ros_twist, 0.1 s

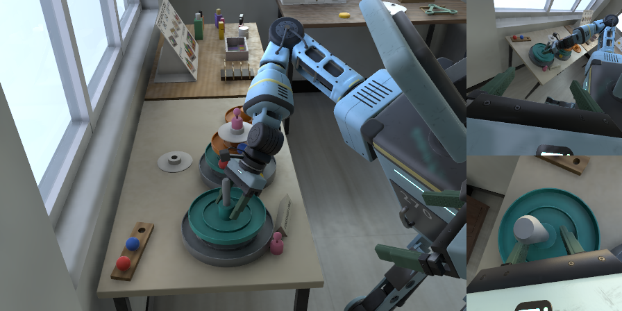R 464 -338 869, 56 5 -83, 10 -100 0, 60. L 414 151 1211, 13 -85 -52, -94 -27 20, 110. Base. Camera 828 431 1649, -36 -73 -58, -89 46 -1

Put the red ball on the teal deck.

right_twist: {linear: {x: 0.026, y: 0.002, z: 0.176}, angular: {x: 0.00, y: 0.01, z: 0.12}}
right_gripper: {position: 0.056}
left_twist: {linear: {x: 0.000, y: 0.000, z: 0.000}, angular: {x: 0.00, y: 0.00, z: 0.00}}
left_gripper: {position: 0.110}
cmd_vel: {linear: {x: 0.000, y: 0.000}, angular: {z: 0.00}}
